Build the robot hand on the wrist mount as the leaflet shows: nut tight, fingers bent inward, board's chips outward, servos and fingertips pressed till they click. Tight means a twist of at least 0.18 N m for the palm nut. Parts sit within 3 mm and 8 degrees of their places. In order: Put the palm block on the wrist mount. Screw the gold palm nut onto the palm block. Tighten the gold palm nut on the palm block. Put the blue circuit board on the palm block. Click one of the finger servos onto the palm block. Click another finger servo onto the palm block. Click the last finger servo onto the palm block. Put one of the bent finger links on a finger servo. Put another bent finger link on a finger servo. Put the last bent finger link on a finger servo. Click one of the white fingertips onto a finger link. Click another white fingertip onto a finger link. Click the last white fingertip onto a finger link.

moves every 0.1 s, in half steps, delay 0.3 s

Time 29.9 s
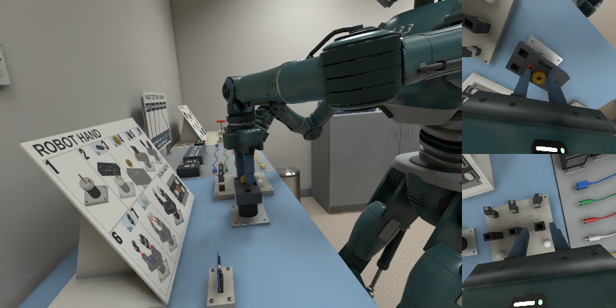C513 R504553468447585497496500600042e582540516 L505552396500600500550500414033e541496330

L500500500500390500500
L500500500500390500500
L500500500500390500500
L500500500500390500500
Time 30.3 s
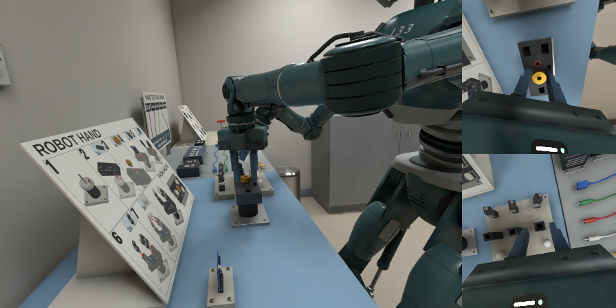C513 R504553467447585497496500600042e582540516 L505552396500600500599500487033e541498331

L500500500500390500500
L500500500500390500500
L500500500500390500500
L500500500500390500500e502518506
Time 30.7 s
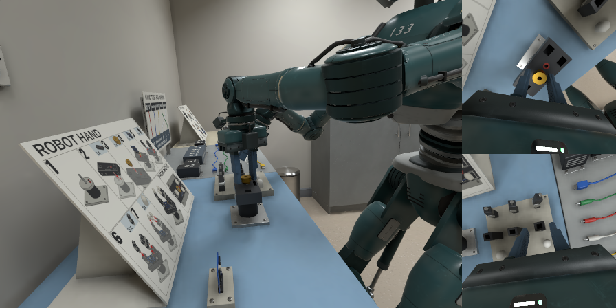C513 R504553467447585497496500600042e582540516 L505552396500600500577500564033e542500331

L500500500500390500500
L500500500500390500500
L500498500500390500500
L501500502499390498500
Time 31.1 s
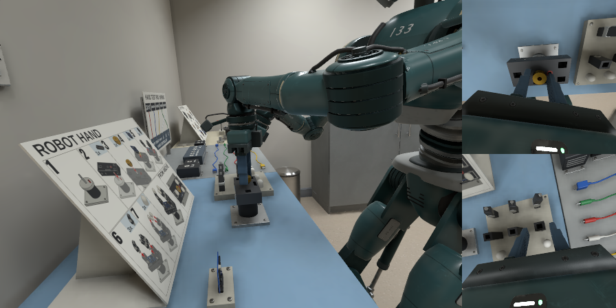C513 R504553467447585497496500600042e582540516 L505552396500600500505500600033e542504331

L501500502499390498500
L500500500500390500500
L499500498500394500500
L499500498500410500500
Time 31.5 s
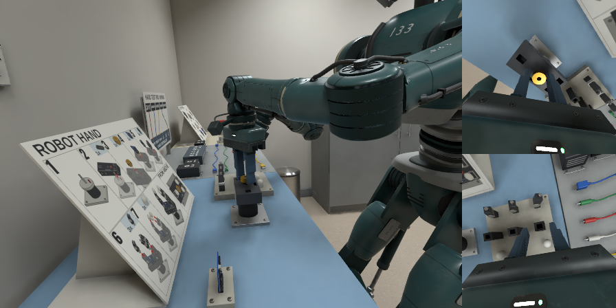C513 R504553467447585497496500600042e582540516 L505552396500600500438500579033e543506332

L500500500500430500500
L501500502500460500500
L500500500500486500500
hold
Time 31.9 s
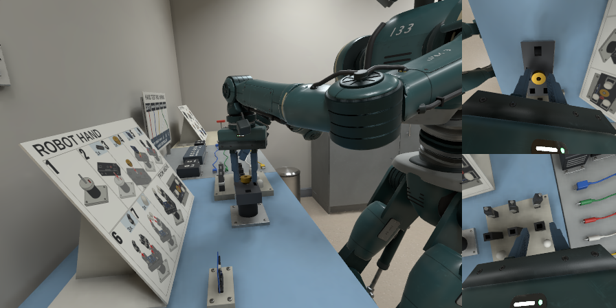C513 R504553467447585497496500600042e582540516 L505552396500600500400500508033e543509333

L500500500500500500467
L500500500
hold
hold
